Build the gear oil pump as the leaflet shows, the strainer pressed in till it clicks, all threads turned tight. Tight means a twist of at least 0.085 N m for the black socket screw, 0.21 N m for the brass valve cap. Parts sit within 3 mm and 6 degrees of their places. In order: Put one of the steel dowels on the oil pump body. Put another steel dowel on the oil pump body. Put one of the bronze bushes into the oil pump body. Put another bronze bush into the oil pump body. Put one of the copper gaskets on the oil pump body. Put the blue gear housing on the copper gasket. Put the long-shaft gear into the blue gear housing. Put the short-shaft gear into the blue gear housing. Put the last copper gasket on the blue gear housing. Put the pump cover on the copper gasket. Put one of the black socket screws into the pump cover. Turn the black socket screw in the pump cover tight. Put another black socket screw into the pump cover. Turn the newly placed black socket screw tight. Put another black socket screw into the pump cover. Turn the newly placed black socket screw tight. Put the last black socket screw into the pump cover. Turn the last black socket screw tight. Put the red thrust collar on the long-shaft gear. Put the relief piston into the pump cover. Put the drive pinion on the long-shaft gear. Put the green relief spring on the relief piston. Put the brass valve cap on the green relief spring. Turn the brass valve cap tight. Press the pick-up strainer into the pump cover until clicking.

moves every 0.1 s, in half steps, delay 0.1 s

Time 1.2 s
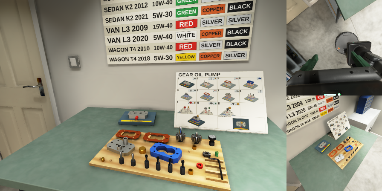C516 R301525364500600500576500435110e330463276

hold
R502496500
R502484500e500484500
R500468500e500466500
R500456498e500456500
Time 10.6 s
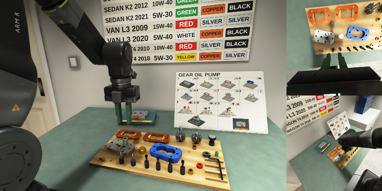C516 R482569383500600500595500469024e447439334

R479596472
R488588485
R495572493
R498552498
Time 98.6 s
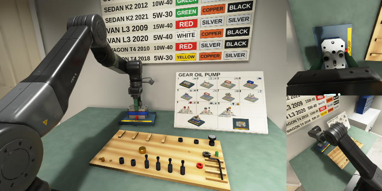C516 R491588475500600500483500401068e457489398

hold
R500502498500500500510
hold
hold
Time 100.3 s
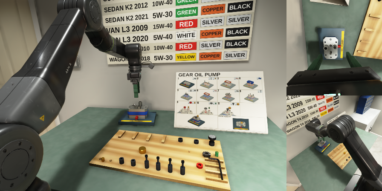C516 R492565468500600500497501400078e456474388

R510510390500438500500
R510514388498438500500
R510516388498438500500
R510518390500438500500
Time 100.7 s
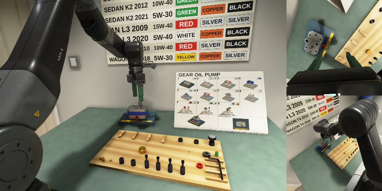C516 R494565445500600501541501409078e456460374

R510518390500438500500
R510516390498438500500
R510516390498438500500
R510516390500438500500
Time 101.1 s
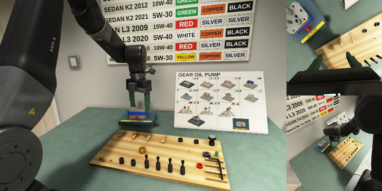C516 R496570422500600501578501437078e457452362

R510516390500438498500
R510516390498438498500
R508516390498438500500
R508518390500438500500
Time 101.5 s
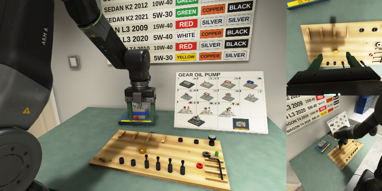C516 R498573398500600501598500479078e457447351

R509526394500440500500
R508536402498444498500
R505552430498460498500
R502564460500476500500
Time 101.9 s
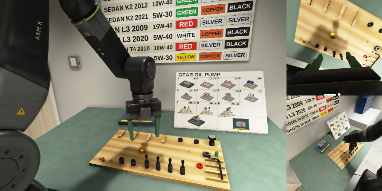C516 R500579376500600501597500523078e460444343

R500558484
R498540496
R498518498
hold
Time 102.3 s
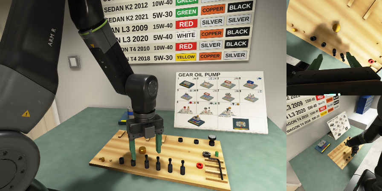C516 R501591371500600501594500533078e467449350

hold
R500498500
R500498500498500500460
R498498500498500500460
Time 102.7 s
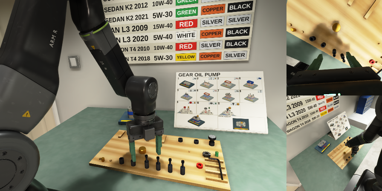C516 R501592370500600501594500533078e467449351

R498500502500500500460
R498500500500500500460
R500498500500500500460
R498498500500500498462
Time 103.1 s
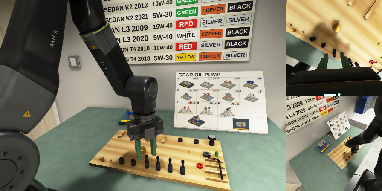C516 R501592371500600500594500533038e467449351

hold
hold
hold
hold
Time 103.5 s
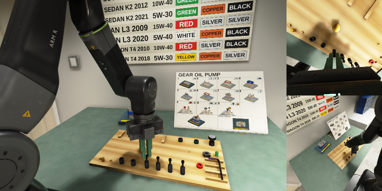C516 R501592371500600500594500533009e467449351

R498476498
R498448500500498500500
R498422504500496500500
R497408514500494500500
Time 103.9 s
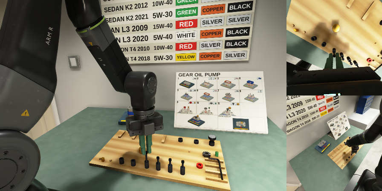C516 R501587371500600500594500534009e464446347

R494412542500482500500
R489430569500468502500
R484458593500458502500
R483480605500454500500
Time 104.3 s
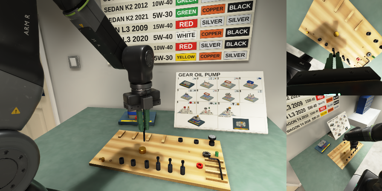C516 R499569379500600500589500546009e454441337

R482492609500452500500
R482494609500450500500
R483494607502450500500
R483494607502452500500
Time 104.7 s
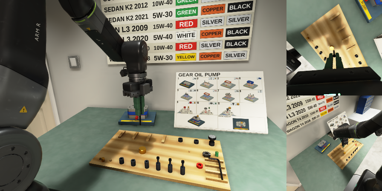C516 R496566403500600499566501575009e454445348

R483494607502452502500
R483494607502450502500
R483494607502450500500
R483492607502452500500
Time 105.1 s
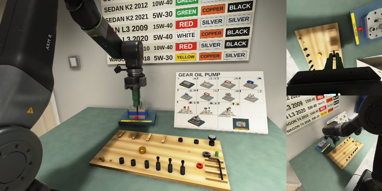C516 R492565426500600499534501594009e454452362

R483492607502452500500
R483494607502452500500
R483494607500452500500
R483494607500450500500
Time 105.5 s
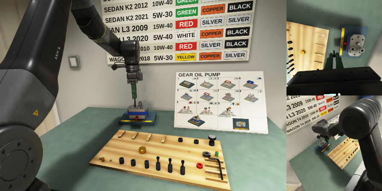C516 R489563450500600499498501600009e453462376

R483494607502450500500
R483500603502452500500
R485524587502460500500
R489548565502470500500
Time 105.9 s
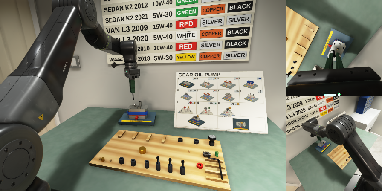C516 R485563474500600499462501592009e452477391

R494552534502484500500
R499540510
R500520498
hold
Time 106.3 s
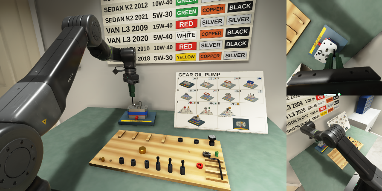C516 R483573483500600499449501586009e452488399

R500500498
hold
hold
R500504498
R500514496
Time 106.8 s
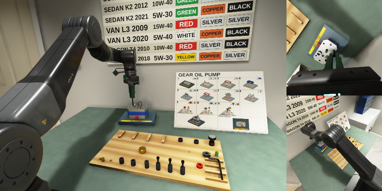C516 R484574483500600500449500586009e452489399

R498522496
R498524498
R500528498
R500530498
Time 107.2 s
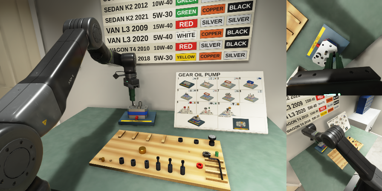C516 R483579483500600500449500586009e452490400

R500528498
R500520498
R500510498
hold
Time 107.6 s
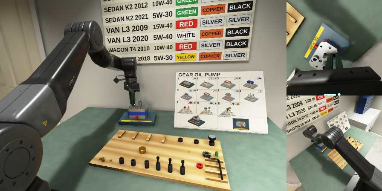C516 R483584483500600500449500586008e453493402

hold
R500502498
hold
R500502500
R498502500
hold
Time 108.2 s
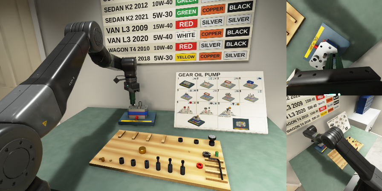C516 R484584483500600500449500586008e453493402

R498502498
hold
R498502496
hold
R500502496
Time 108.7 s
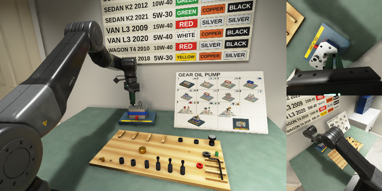C516 R484584483500600500449500586008e453493402

hold
R502502496
R502502498
hold
R500502498
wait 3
R502502500
R500502500
